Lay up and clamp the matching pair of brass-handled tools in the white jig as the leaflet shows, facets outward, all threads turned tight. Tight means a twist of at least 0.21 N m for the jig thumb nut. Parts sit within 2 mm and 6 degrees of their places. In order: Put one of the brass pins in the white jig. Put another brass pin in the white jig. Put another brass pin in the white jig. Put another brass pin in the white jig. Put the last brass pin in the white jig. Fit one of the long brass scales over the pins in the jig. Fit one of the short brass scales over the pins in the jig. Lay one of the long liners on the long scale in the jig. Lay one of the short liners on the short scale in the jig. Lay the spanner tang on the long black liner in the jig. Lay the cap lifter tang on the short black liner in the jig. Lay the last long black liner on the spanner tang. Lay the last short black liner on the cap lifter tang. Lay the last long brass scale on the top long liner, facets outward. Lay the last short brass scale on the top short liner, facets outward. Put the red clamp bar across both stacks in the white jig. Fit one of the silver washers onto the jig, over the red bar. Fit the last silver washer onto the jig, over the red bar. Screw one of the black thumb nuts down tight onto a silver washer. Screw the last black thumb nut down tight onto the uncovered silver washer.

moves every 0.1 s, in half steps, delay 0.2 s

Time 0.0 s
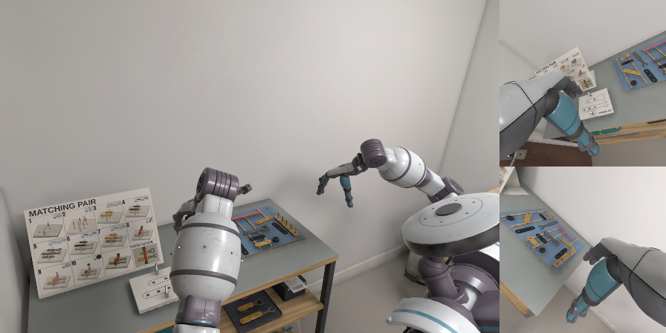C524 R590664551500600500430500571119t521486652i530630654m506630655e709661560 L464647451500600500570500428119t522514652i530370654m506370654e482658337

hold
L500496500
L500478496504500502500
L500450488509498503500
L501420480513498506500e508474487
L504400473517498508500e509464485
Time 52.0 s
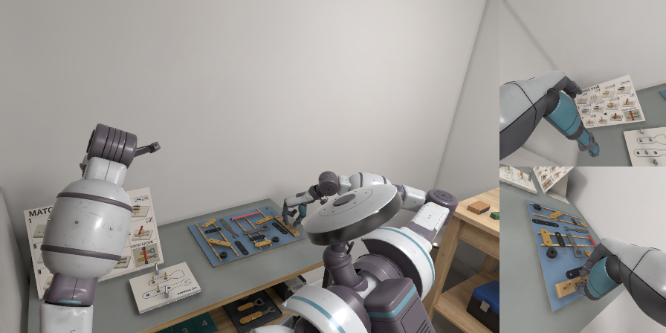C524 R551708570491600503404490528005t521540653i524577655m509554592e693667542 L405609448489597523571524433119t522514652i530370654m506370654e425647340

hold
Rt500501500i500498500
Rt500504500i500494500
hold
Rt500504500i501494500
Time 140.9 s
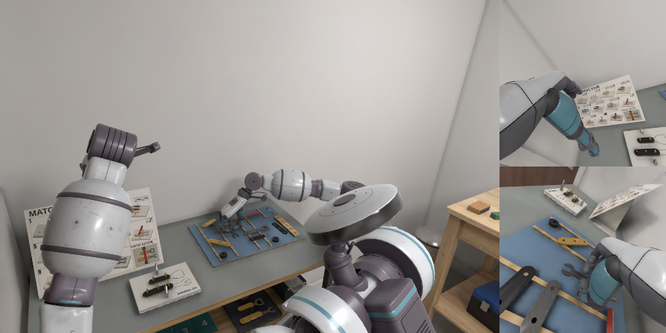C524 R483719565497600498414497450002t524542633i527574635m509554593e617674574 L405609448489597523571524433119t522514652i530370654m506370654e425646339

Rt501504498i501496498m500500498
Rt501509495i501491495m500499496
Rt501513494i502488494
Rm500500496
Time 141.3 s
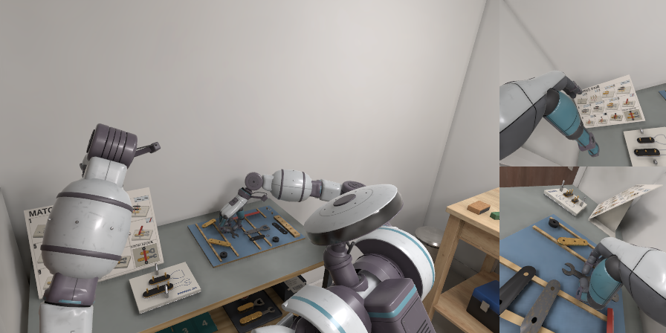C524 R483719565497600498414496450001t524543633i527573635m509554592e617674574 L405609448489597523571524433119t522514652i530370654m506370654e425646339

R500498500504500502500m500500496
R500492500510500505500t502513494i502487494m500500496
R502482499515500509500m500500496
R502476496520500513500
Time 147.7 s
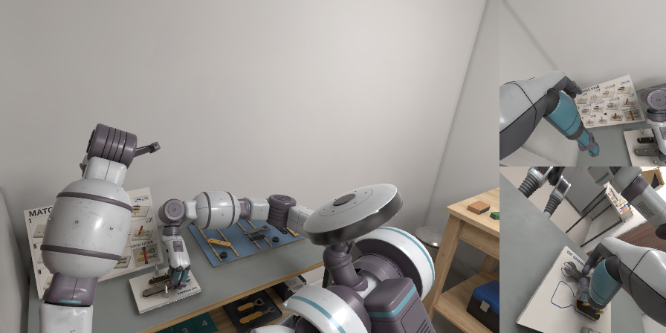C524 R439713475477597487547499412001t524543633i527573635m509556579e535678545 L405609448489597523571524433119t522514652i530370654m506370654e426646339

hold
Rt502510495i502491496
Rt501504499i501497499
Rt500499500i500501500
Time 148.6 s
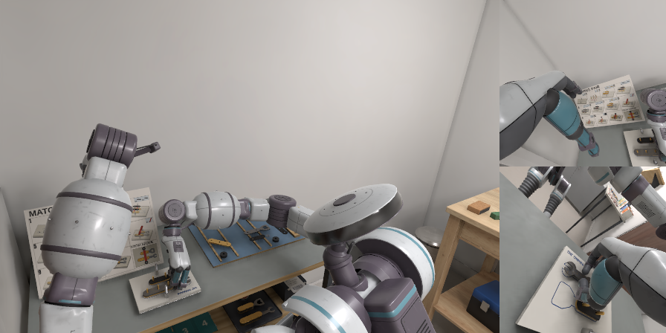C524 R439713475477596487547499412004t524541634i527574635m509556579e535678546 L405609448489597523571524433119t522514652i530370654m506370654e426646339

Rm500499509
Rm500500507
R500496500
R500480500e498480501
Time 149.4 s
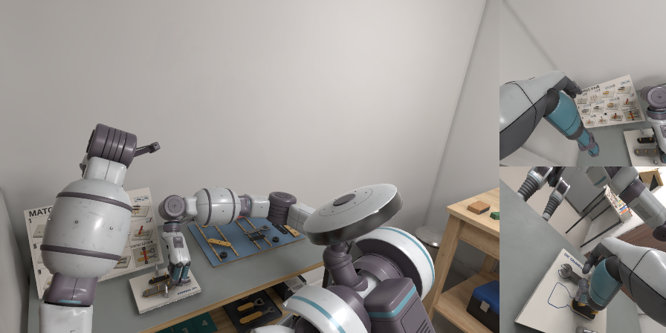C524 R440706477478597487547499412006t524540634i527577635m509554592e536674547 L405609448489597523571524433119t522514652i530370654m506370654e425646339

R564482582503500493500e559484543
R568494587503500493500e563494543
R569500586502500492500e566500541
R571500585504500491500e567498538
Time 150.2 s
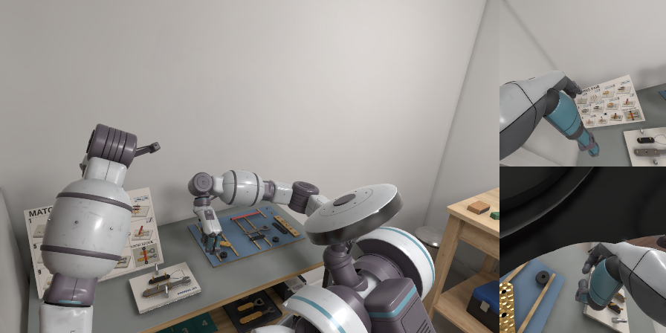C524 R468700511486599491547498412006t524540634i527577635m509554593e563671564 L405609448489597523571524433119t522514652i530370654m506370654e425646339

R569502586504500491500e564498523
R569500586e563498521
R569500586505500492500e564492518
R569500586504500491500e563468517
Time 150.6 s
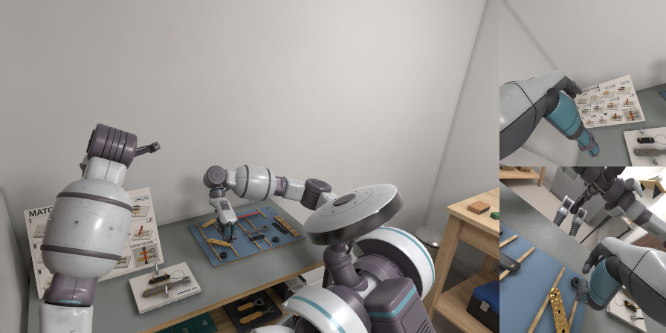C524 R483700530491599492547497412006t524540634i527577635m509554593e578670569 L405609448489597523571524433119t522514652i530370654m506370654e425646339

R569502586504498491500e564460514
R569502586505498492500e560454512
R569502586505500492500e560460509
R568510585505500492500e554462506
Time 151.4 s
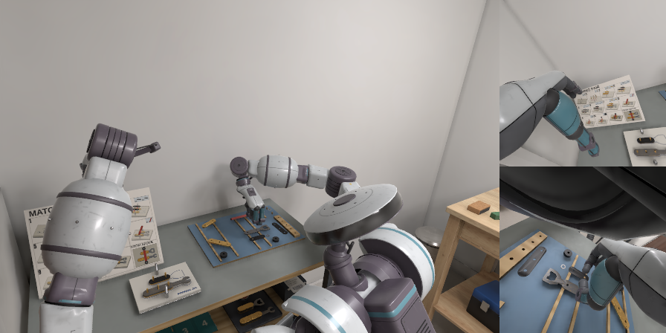C524 R511706564500600496547496412006t524540634i527577635m509554593e603656573 L405609448489597523571524433119t522514652i530370654m506370654e425646339

R502532503
hold
R500502500
hold
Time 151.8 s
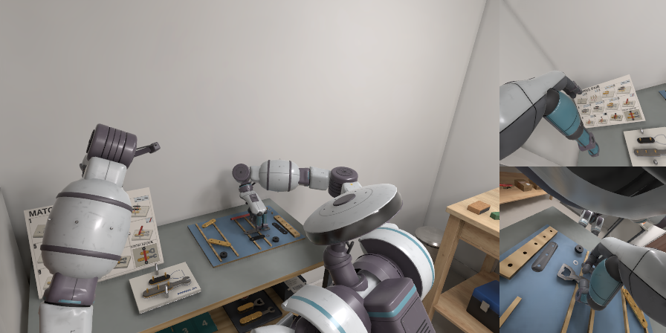C524 R512713566501600497547496412006t524540634i527577635m509554593e603658573 L405609448489597523571524433119t522514652i530370654m506370654e425646339

hold
R500510500t500499500i499502500
R500518500t500495500i499505500
R500516500t500493500i499507500
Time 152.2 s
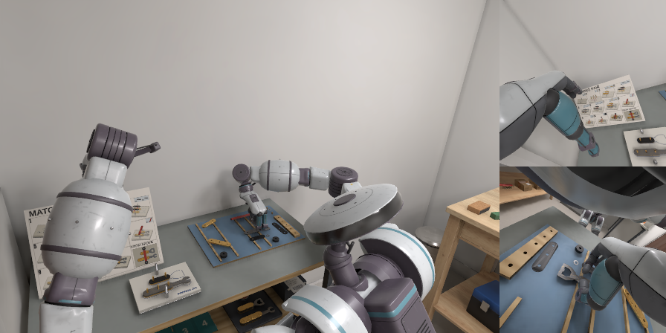C524 R512714566501600497547497412007t524539634i526578635m509554593e603658573 L405609448489597523571524433119t522514652i530370654m506370654e426646339

hold
hold
hold
R500508500
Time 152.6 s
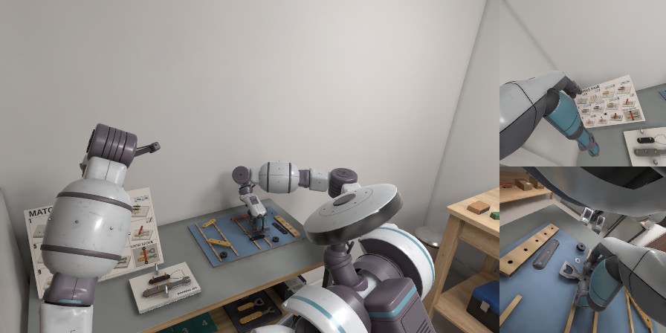C524 R512715566501600497547497412016t524533633i526584635m509554593e603660573 L405609448489597523571524433119t522514652i530370654m506370654e425646339

R500516500
hold
hold
Rt500502500i500498500
Rt500505500i500495500
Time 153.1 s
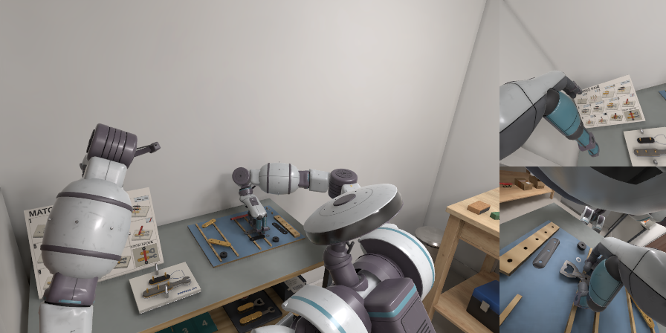C524 R512717566501600497547497412016t524533633i526584635m509554593e603660573 L405609448489597523571524433119t522514652i530370654m506370654e426646339

hold
Ri501495500
Ri501495500
R500504500
Rt500499500i500501500
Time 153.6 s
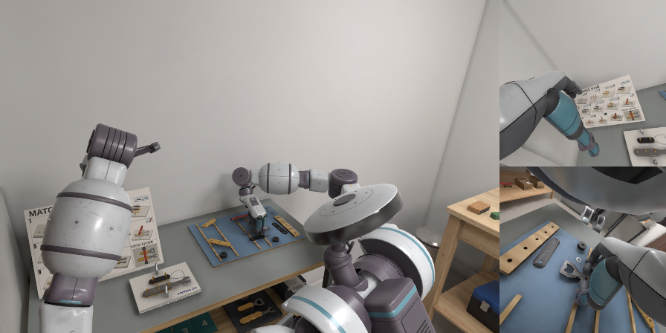C524 R512717566501600497547497412008t524537633i526578635m509554593e603660573 L405609448489597523571524433119t522514652i530370654m506370654e426646339

Rt500502499i500496498m500500499
Rt501508497i501492496m500500496
Rt501513495i502487494
Rm500500496
R500494500i502486494m500500496
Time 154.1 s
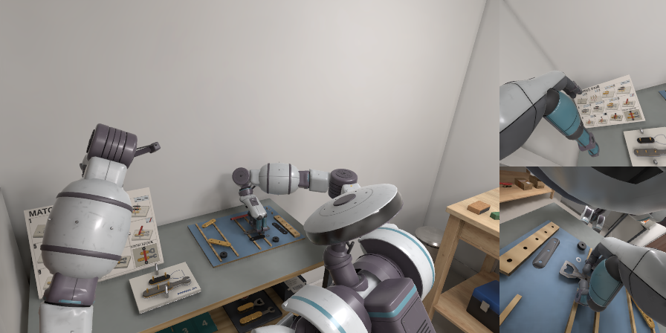C524 R512717566501600497547497412008t524537632i526576635m509554590e603660573 L405609448489597523571524433119t522514652i530370654m506370654e426646339

R500484500m500500496
R498472501m500500496
R500468500t502514494m500500496e502484499
R500478500e502486499
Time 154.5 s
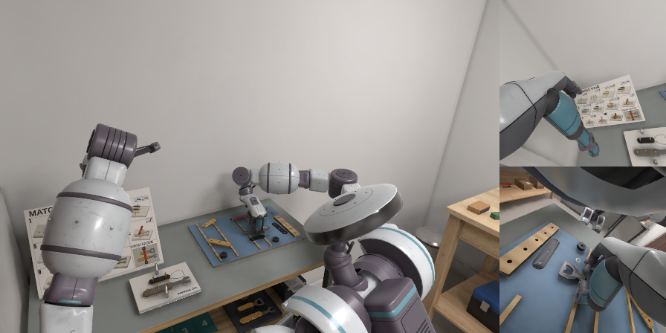C524 R512715566501600497547497412008t524537633i526576635m509554585e603660573 L405609448489597523571524433119t522514652i530370654m506370654e425646339

Rm500500497e502492499
hold
R500500500m500501498
R500496500
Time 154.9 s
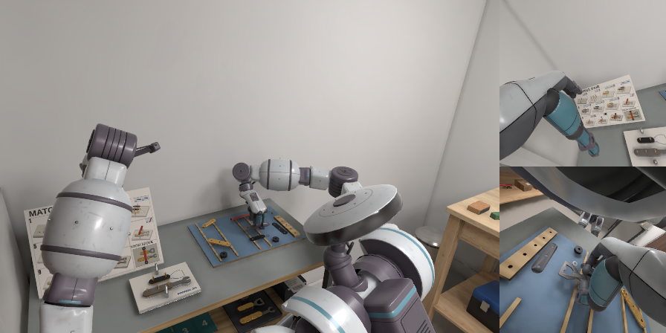C524 R512711566501600497547497412008t524537633i526576635m509554581e603657573 L405609448489597523571524433119t522514652i530370654m506370654e426646339

R500478500
R497456495
R479440478e481472496
R460436459e462468493
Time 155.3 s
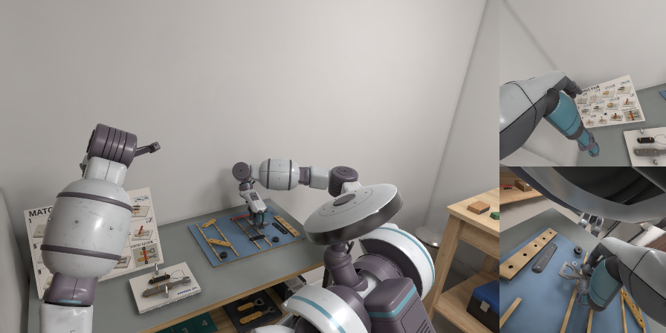C524 R512709566501600497547497412008t524537633i526576635m509555579e603656573 L405609448489597523571524433119t522514652i530370654m506370654e425646339

R439452442502500499500e446470490
R429476429e436486489
R421490425e429490486
R423500424500500500500e425494484
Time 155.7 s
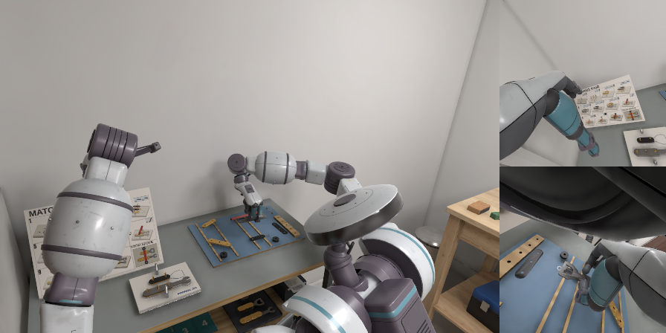C524 R503697556502600498547497412008t524537633i526576635m509555579e592650571 L405609448489597523571524433119t522514652i530370654m506370654e426646339

R423498424501500502500e426492481
R424500423e427494478
R423502424501500502500e424496475
R423500424e422498471
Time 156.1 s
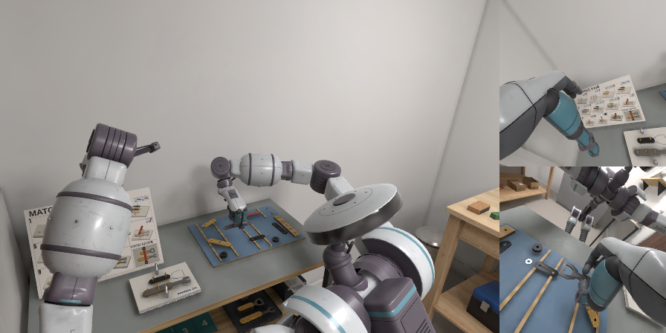C524 R487697540502600499547498412008t524537633i526576635m509555579e576649567 L405609448489597523571524433119t522514652i530370654m506370654e426646339

R423502424500500500500e419496466
R423498424e421494462
R423498424501502502500e419496459
R423500424503502501500e424500456
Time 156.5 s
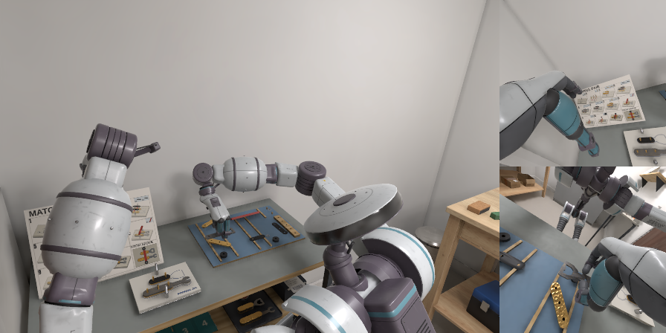C524 R470697524503600499547498412008t524537633i526576635m509555579e559648560 L405609448489597523571524433119t522514652i530370654m506370654e425646339

R424500425e421500451
R423500424e420496445
R423500424501500502500e422498441
R424500423e421500436
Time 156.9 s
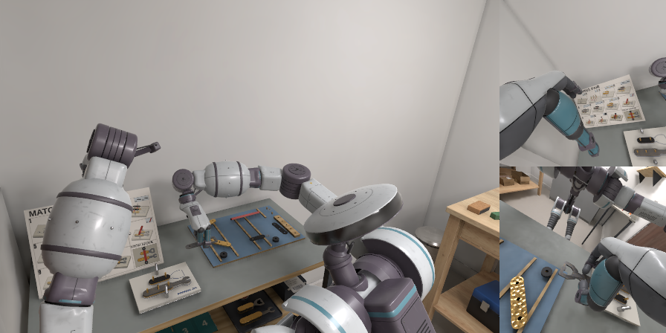C524 R454697508503600500547499412008t524537633i526576635m509555579e541648549 L405609448489597523571524433119t522514652i530370654m506370654e426646339

R425504424e424502433
R426512429503500501500e431506430
R441528441e443516441
R459544458e462522460
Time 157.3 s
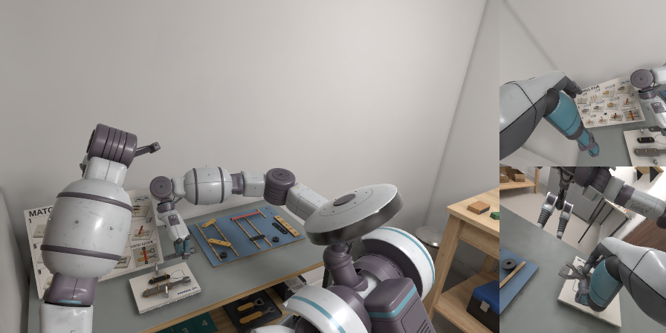C524 R438698492503600501547499412008t524537633i526576635m509555579e525648534 L405609448489597523571524433119t522514652i530370654m506370654e425646339

R478540481
R494530494
R501514502499500503500
R501504502
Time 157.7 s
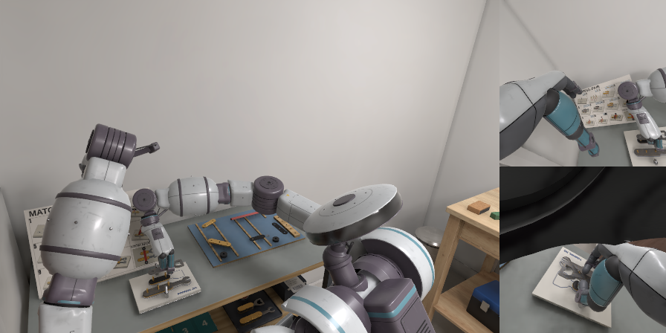C524 R430705484504600502547500412008t524537633i526576635m509555579e519652528 L405609448489597523571524433119t522514652i530370654m506370654e425646339

hold
hold
hold
Re500476496
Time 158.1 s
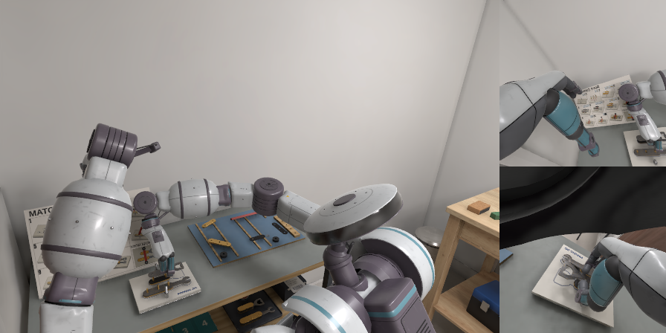C524 R430706484503600502547500412008t524537633i526576635m509555579e519653529 L405609448489597523571524433119t522514652i530370654m506370654e425646339

Re502456492
Re502450489
Re500450486 Le501500497
R500498500e501450483
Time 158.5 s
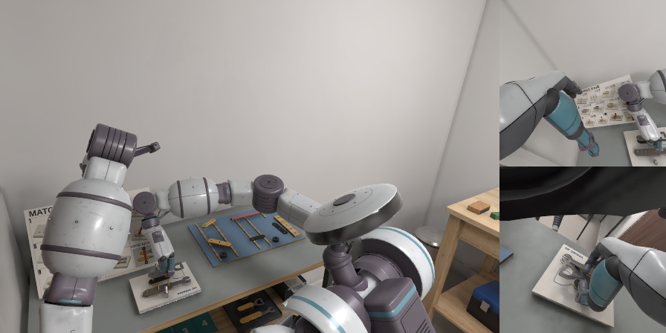C524 R430707484503600502547500412008t524537633i526576635m509555579e520646527 L405609448489597523571524433119t522514652i530370654m506370654e426646339

R500498500e497454481
hold
hold
hold
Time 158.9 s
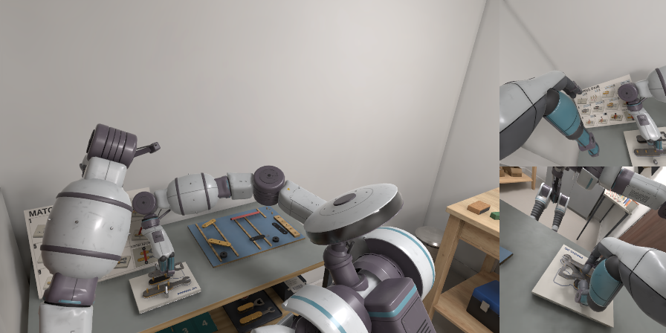C524 R430707484503600502547500412008t524537633i526576635m509555579e519637524 L405609448489597523571524433119t522514652i530370654m506370654e425646339

hold
R501504502
R501508502e501518509
R500508500e498522508
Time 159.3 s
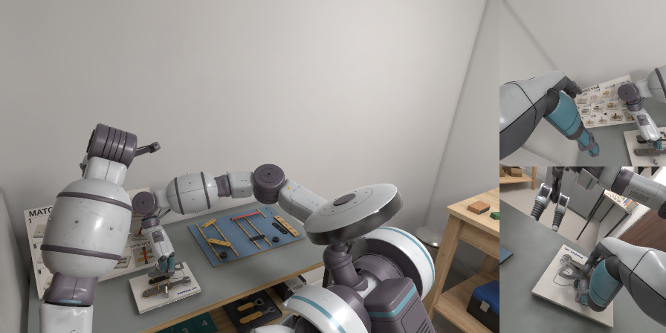C524 R430707484503600502547500412008t524537633i526576635m509555579e519638524 L405609448489597523571524433119t522514652i530370654m506370654e425646339

R498506501e500520507
R500504500e502518506
R502506499e500520507
R500506500e498516504
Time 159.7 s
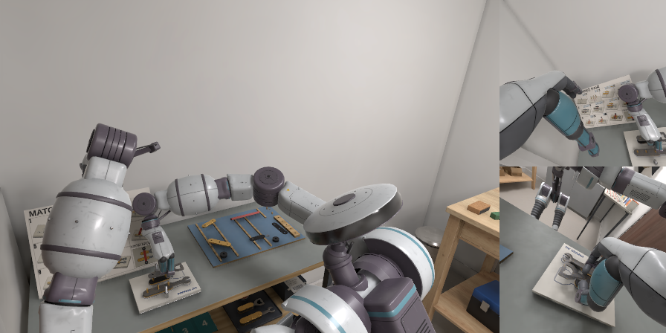C524 R430708484503600502547500412008t524537633i526576635m509555579e519642526 L405609448489597523571524433119t522514652i530370654m506370654e425646339

R498506501e500516504
Re500514504
hold
hold
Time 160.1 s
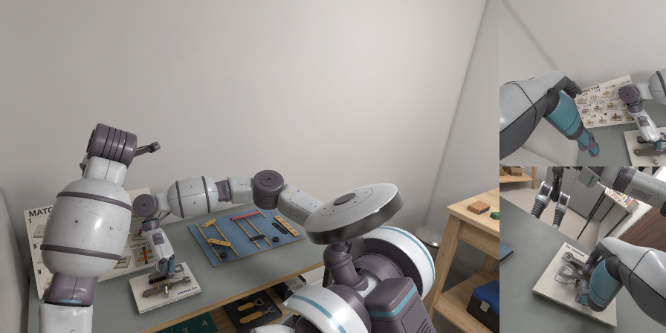C524 R430710484503600502547500412008t524537633i526576635m509555579e519646527 L405609448489597523571524433119t522514652i530370654m506370654e426646339

hold
R502506499
R500514500e498520504
R498518501e499528506
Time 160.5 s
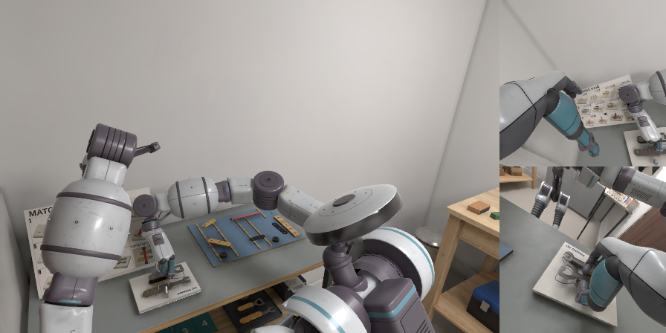C524 R430710484503600502547500412008t524537633i526576635m509555579e519646527 L405609448489597523571524433119t522514652i530370654m506370654e425646339

R498516501e502526506
R500508500
hold
hold
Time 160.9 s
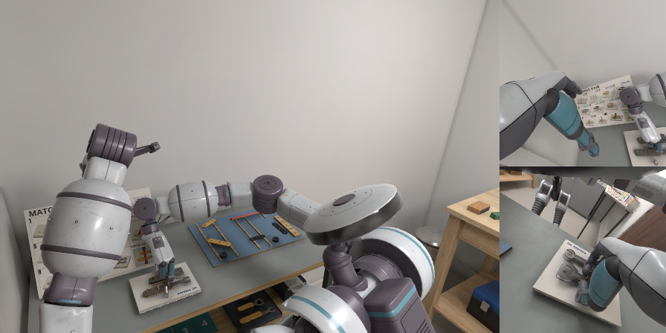C524 R430713484503600502547500412008t524537633i526576635m509555579e519651528 L405609448489597523571524433119t522514652i530370654m506370654e425646339

hold
Rt501511495i502490496
Rt500504499i500497499
Rt500499500i500501500
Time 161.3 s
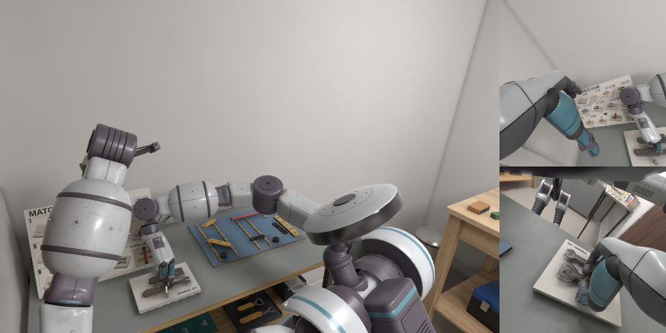C524 R430713484503600502547500412008t524537633i526576636m509555579e519651528 L405609448489597523571524433119t522514652i530370654m506370654e425646339

hold
Rt500498500
Rt500498500i500502500
Rt500496500i499504500
